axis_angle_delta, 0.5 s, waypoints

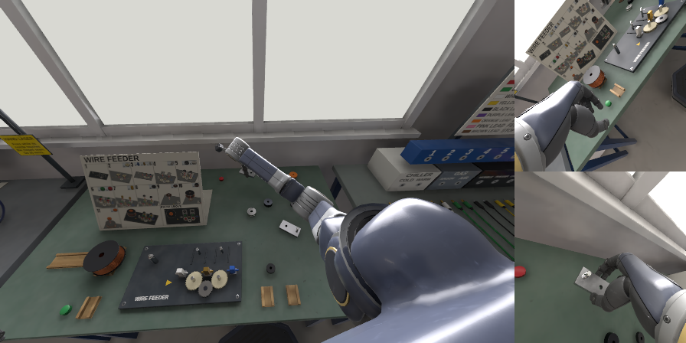R 626 -322 87, 0 0 -100, 58 -82 0, 34, tips 15 22 124, 23 71 125, 6 71 125, -10 41 58, -21 39 53. L 402 439 132, 0 0 -100, -62 78 0, 11, tips 14 -28 124, 15 -66 125, 6 -43 74, -10 -40 66, -21 -40 59. Base. Head -32 43. Camera 104 -42 647, 62 -38 -69, -52 -85 0

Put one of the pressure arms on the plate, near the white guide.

right position: -4.1 6.2 0.8; rotation: 0.00 0.02 1.00 21.9; gripper: 1.9; thumb: 0.2 2.7 -0.9; index: -0.2 -1.5 -0.4; middle: 0.0 -1.5 -0.5; ring: 0.0 0.1 -0.2; little: 0.0 0.1 -0.2
left position: 0.0 0.0 0.0; gripper: 1.2; thumb: 0.0 0.0 0.0; index: 0.0 0.0 0.0; middle: 0.0 0.0 0.0; ring: 0.0 0.0 -0.1; little: 0.0 0.0 0.0
base: 0.0 0.0 0.0
